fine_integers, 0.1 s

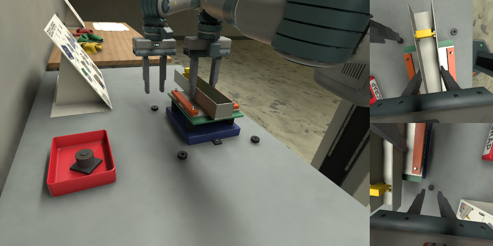R 701 -139 885, 0 0 -100, 97 24 0, 41. L 557 -48 909, 0 0 -100, -97 -23 0, 56. Base. Camera 736 568 1175, -18 -84 -51, -98 17 7
70107,-13913,88477,-19419,-24677,-38,4087,55659,-4759,90931,24657,-19460,6,5565,0,0,0

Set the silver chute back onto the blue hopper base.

70081,-13913,88500,-19420,-24679,-39,4087,55671,-4797,90762,24651,-19455,20,3981,12,6,1
